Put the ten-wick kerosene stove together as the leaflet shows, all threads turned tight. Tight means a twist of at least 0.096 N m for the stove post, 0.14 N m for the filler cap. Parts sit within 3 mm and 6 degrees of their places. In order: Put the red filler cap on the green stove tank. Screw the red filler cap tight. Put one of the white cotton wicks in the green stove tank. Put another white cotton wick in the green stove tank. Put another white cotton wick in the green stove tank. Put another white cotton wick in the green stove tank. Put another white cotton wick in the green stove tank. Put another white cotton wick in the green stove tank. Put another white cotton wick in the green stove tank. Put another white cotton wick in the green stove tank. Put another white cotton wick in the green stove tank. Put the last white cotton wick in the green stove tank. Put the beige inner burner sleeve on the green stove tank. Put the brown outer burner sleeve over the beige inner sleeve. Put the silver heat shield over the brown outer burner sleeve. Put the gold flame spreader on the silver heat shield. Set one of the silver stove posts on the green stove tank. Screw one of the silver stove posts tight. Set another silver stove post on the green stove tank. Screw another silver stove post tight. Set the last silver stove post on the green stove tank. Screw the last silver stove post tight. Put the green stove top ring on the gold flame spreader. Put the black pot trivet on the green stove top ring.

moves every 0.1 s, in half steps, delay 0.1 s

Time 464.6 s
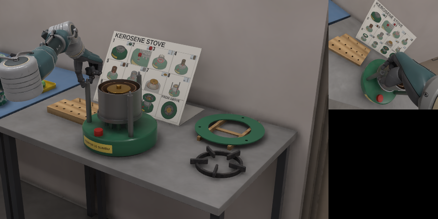C524 R437655663499600505560496580011t510529625i521565625m507544570r490542562l478540556e409613559

Rt491508500i508493500
Rt499509500i501492499
Rt508512499i496489497
Rt511512498i494488496
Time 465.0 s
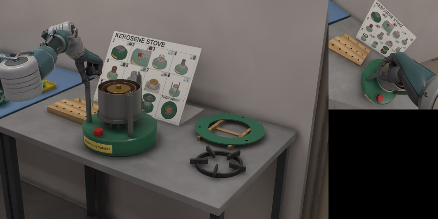C524 R437655663499600505560496580000t503538625i527555625m507544570r490542562l478540556e409613559

Rt511507499i495492497
Rt511507499
Rt512508498i496492497
Rt512509497i496492496
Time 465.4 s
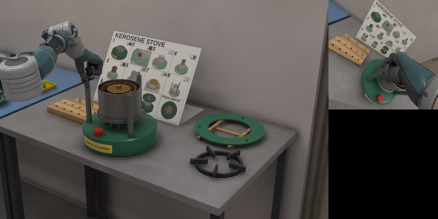C524 R437655663499600505560496580000t506536625i524556625m507544570r490542562l478540556e409613559

Ri495491496
Rt511511496
Rt511513496i496489496
Rt510514495
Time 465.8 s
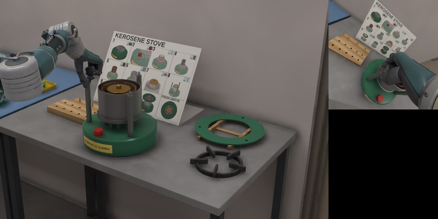C524 R437655663499600505560496580004t511533625i519559625m507544570r490542562l478540556e409613559

hold
Rt503500499i498502500
Rt502497500i498505500
Rt501496500i499505500
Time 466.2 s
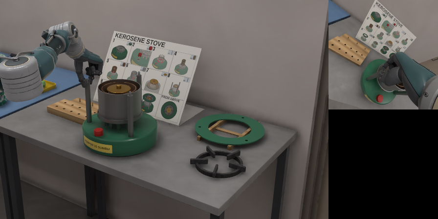C524 R437655663499600505560496580007t515531625i515563626m507545570r490542562l478540556e409613559

Rt497497500i503503500
Rt491500500i509500500
Rt487505500i512496500
Rt488507500i510494500
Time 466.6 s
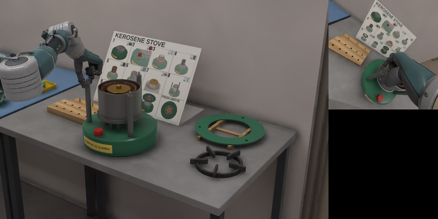C524 R437655663499600505560496580009t507530625i524564626m507545570r490542562l478540556e409613559

Rt496508499i504492499
Rt505511499i497490498
Rt511513498i494487496
Rt512508499i495491497
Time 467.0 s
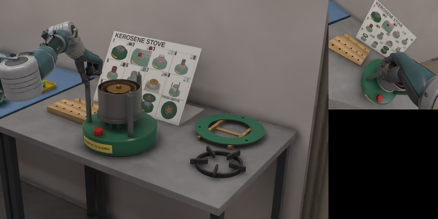C524 R437655663499600505560496580000t504538625i526555625m507545570r490542562l478540556e409613559

Ri496492497
Ri496492497
Rt511508498i496492496
Rt512509497i496491496
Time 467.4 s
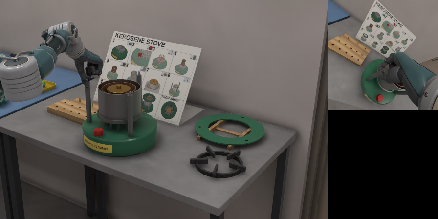C524 R437655663499600505560496580000t506537625i524556625m507545570r490542562l478540556e409613559

Ri495491496
Rt512510496
Ri496490496
Rt513513496
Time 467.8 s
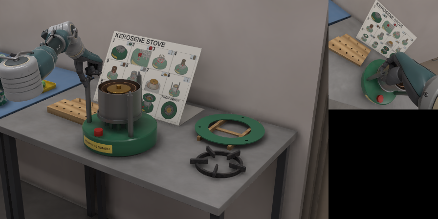C524 R437655664499600505560496580003t507534624i519558625m507545570r490542562l478540556e409613559

Rt508499500i497503500
Rt507497500i499505500
Rt505495500i499506500
Rt500497500i502503500
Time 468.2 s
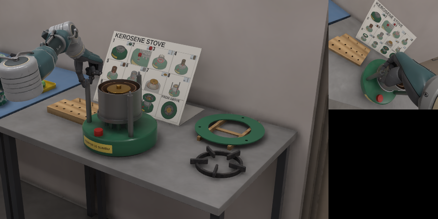C524 R437655663499600505560496580009t514530624i516564625m507545570r490542562l478540556e409613559

Rt494499500i506501500
Rt489504500i510497500
Rt489507500i511494500
Rt494507500i506493500
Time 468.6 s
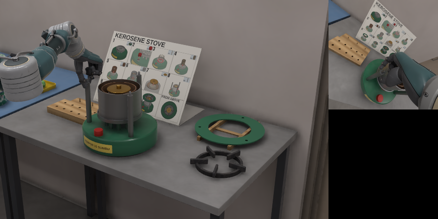C524 R437655663499600505560496580007t504532624i527562626m507545570r490542562l478540556e409613559

Rt502509500i500491499
Rt508512499i494488497
Rt510512498i493488496
Rt511507499i495492497
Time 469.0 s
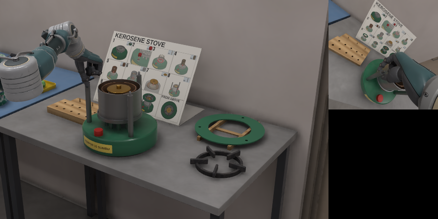C524 R437655663499600505560496580000t504539624i525555625m507545570r490542562l478540556e409613559

Ri497493497
Rt512507499
Ri497493497
Rt512508498i496492496
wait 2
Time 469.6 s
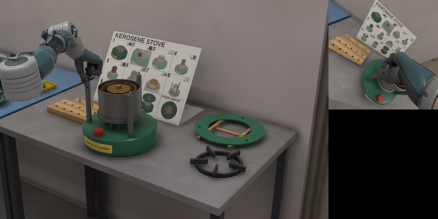C524 R437655664499600505560497580000t504537624i523556625m507545570r490542562l478540556e409613559

Rt513509498i497492497
hold
Rt509509498i498493497
Rt505501500i501500499
Rt502495501i502506500
Rt503494501
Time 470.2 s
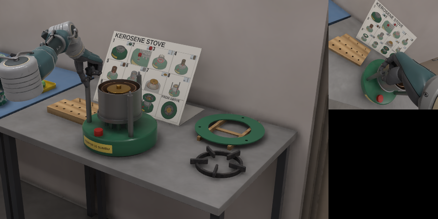C524 R437655663499600505560496580003t505535624i523560625m507545570r490542562l478540556e409613559

Rt504495500i499505500
Rt506496500i496503500
Rt507497500i494503500
Rt499500500i501500500
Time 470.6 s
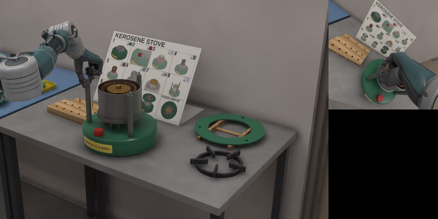C524 R437655663499600505560496580011t512529624i519565625m507545570r490542562l478540556e409613559

Rt501500500i499500500m500500502r500499501
Rt503499500i497500501m500499505r500500502l500500502
Rt504499500
R498502502498500498500t503506500i497500500r500499503l500499503
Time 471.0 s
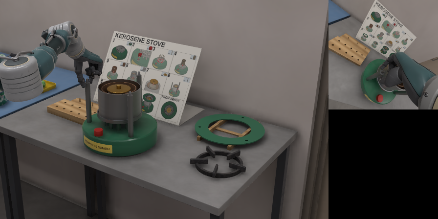C524 R437655663499600505560496580012t514528624i517566626m507544574r490542563l478540557e409613559

R498504502494500498500t501506500i499494500
R498504502494500500500t500505500
R500504500494500500500t500499500i500494500
R498506500494500498500t500504499i500496499
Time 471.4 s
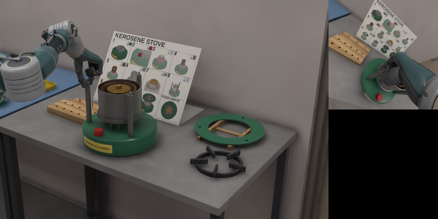C524 R437655663500600501560499580006t515532625i515562626m507543574r490540566l478539559e411614561

Rt501510497i502491497m500500498r500500499l501500499
R498502500t501515495i502487495m500500497r500500497l501500497
R498502500t501516495i502485495m500500497
Rm500500497r500500497l501500497
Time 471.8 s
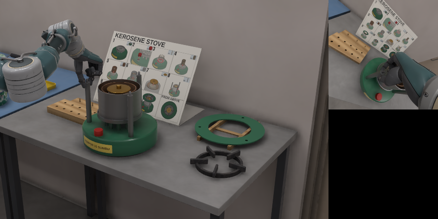C524 R437655663500600500560500580004t515533624i515561626m507544572r491540563l479539557e411615561

Rt502521493i503480492m500500497r500500497l500500498
Rt504529488i506472487m500500497l500500498
Rt504529487m500500497r499500497l500500498
Rt504530487i506471486m500500497l500501498
Rm500500497r500501497l500501498
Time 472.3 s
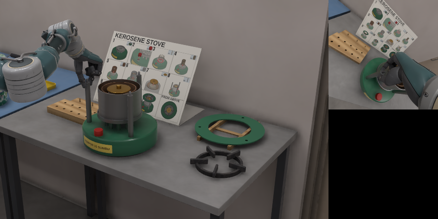C524 R437655663501600500560500580003t515534624i515560626m507544568r490540559l479539554e411615561

hold
Rm500500497l500501498
Rr500501499
hold
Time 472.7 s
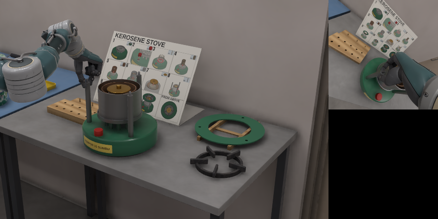C524 R437655663501600500560500580003t515534624i515560626m507544565r490541557l478541552e411615561

R498502500500504500500m500501499r499501499
R498502500500514500500
R498502500500522500500
R498502500500526500500
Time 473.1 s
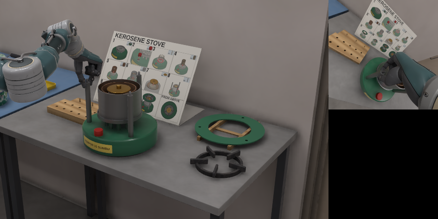C524 R437655663500600500565500576004t514534624i516560625m507545563r490542556l478541551e412615562

R498500500500526500500
R500500500500528500500
R500500498500528500500
R500500498498526498500
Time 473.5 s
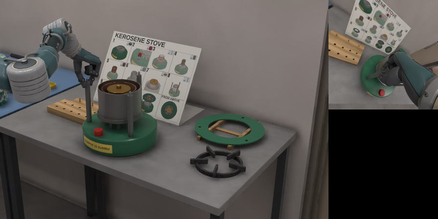C524 R437655664500600500579500561004t512534624i516560625m507545563r490542556l478541551e414617565

R500500498498526498500t509530487r500501499l500501500
R500500498500526500500
R500500498500524500500
hold
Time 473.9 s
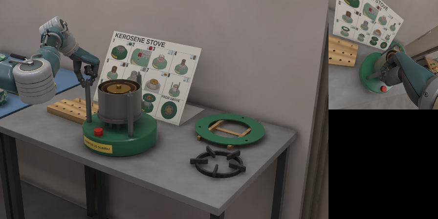C524 R437656664500600500589500546003t510534624i516559625m507545563r490543556l478542551e417620569

Rt512530487i505473487
hold
hold
Rt508519494i502483494
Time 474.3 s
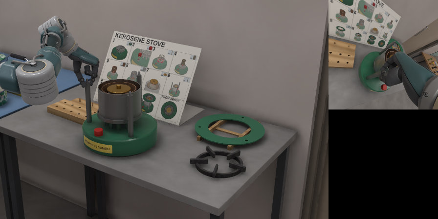C524 R437656664500600500590500543003t510534624i516559625m507545563r490543556l478542551e417620570

R500498496t501503499i500497499
Rt500499500i500501500
R498496496t500499500i500501500
R496486500t499499500i500501500
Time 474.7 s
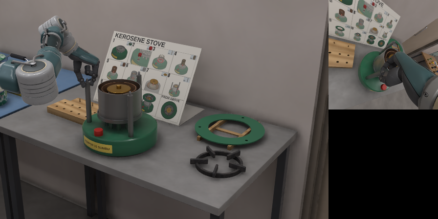C524 R437655663500600500591500542006t510532624i516562626m507545563r490543556l478542551e417620569

R496474502t500498500i500502500
R498470502t501493500i500507500m500499503r500498502l501499502
R498474500t503493500i500508500m500498504r500499503l500499502
R496486500t504495500i500505500m499499507r500500505l501498505
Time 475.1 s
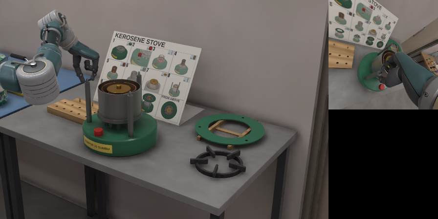C524 R437649663500600500591500542014t511526624i516568626m507544566r490541557l478541552e418620571

R496496500i499501500m499499507r500499506l500499503
Rt502499500m500500506r500499503l501499505
Rm500500502r500500502l501499504
Ri500500499m500500501r500500502l500500501
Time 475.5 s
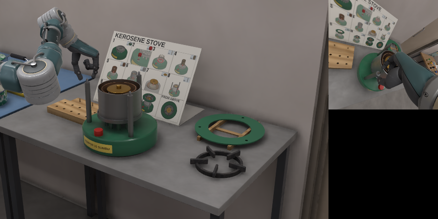C524 R437649663500600500591500542017t514524624i515569626m507543573r490541562l479540558e418620571

Rt500496501i501505501m500500505
Rt500485502i501517502m499505524
Rt500473501i504527501m498528545r500499501l501500500
Rt501470498i505529498m498549545r500500502l501500501
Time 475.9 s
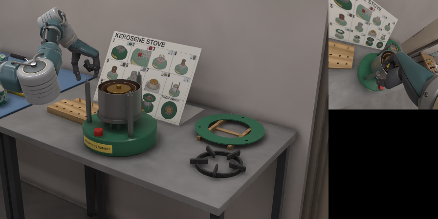C524 R437649663500600500591500542043t514510626i516587628m505549600r490540564l478540557e418620571

Rt501478497i506519497m501556526r500500502l501499502
Ri505509498m502534506
Rm502518499
hold
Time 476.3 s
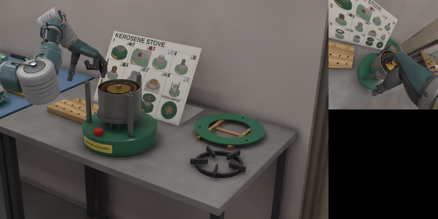C524 R437649663500600500591500542096t515488623i523606624m506603625r490540566l479539559e418620571

hold
hold
R498490500
R498478500
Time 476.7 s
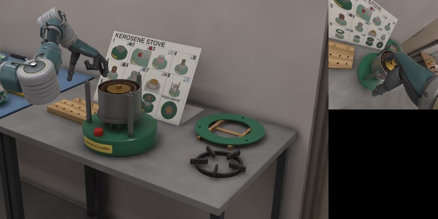C524 R437648663500600500591500542096t515488623i524606624m506606625r490540566l479539559e418620571

R498466502
R498460502
R498466500
R498476500
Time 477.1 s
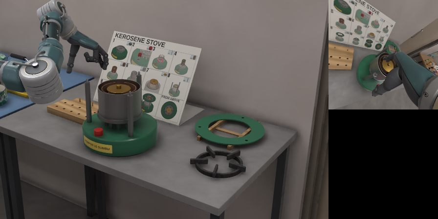C524 R437640663500600500591500543096t515488623i524606624m506606625r490540566l479539559e419620574

R498488500
hold
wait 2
B500499500
B501495500
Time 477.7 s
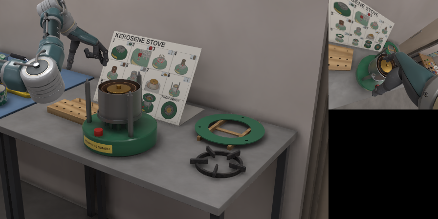C524 R437639663500600500591500543096t515488623i524606624m506606625r490540566l479539559e420620574

B503490500
B505484500
B507478500
B508473500
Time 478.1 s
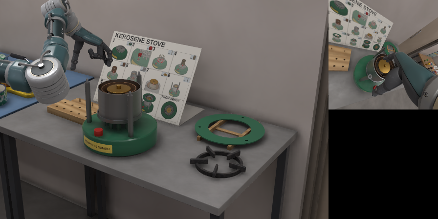C524 R443639661500600500590500543096t515488623i524606624m506606625r490540566l479539559e426620572

B509469500
B510465500
B511461500
B512457500
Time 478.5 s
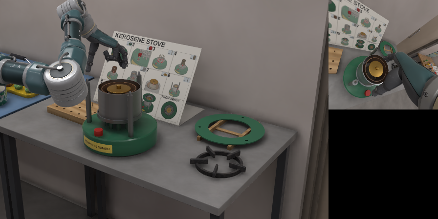C524 R458639656500600500591500543096t515488623i524606624m506606625r490540566l479539559e440620567

B513454500
B514452500
B514450499
B514449499
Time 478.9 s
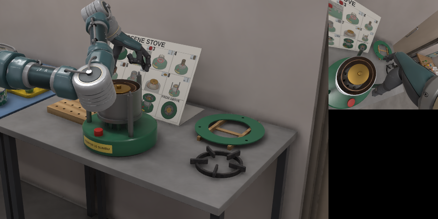C524 R478639648500600500591500542096t515488623i524606624m506606625r490540566l479539559e460620559

B515448500
B515448500
B515448500
B514449500
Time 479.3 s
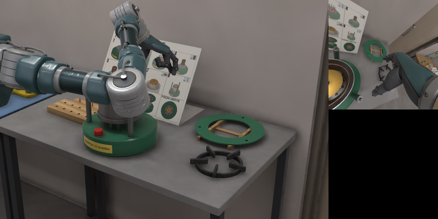C524 R500639640500600500591500542096t515488623i524606624m506606625r490540566l479539559e482620551

B514451500
B514453500
B513456500
B512459500
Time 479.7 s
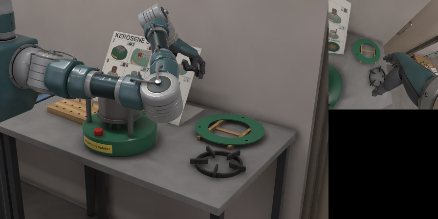C524 R520639633500600500591500542096t515488623i524606624m506606625r490540566l479539559e502620544

B511463500
B510466500
B508471500
B507476500
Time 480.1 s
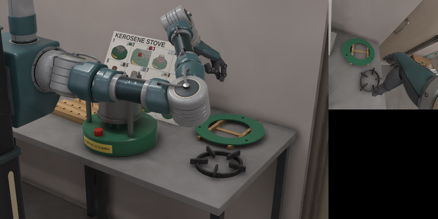C524 R535639627500600500591500542096t515488623i524606624m506606625r490540566l479539559e517620539

B505481500
B504486500
B502492500
hold
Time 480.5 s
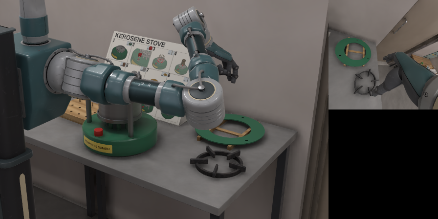C524 R541639625500600500591500542096t515488623i524606624m506606625r490540566l479539559e523620536

hold
hold
hold
R498500502t500503501i500499500m500499500
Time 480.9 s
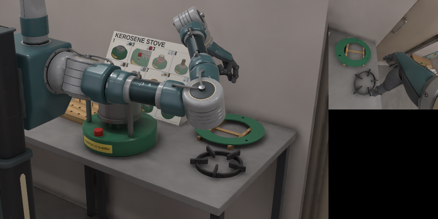C524 R540639625500600500591500542096t515488623i524606624m506606625r490540566l479539559e523620536

R498500510498496502500t500511501i500494501m500494500
R499502522498494504500t500516501i500489501m500488500
R502512540496488508500t500513500i500486500m500488500
R504524556492482510500t499512500i500488500m500488500
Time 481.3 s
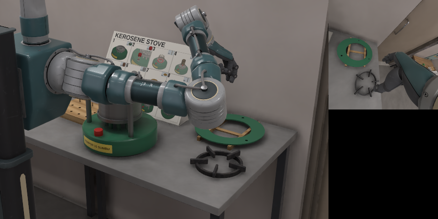C524 R541639628498600499589503545081t516501624i523596626m506597625r490540566l479539559e524621539

R507540574489478514500t499507500i500490500m500488500
R507552582489476516500i500495500m500495500
R505564576491476514500t500502500i500497500m500495500
R503572564494480512500t501508500i500498500m500498500r500500499
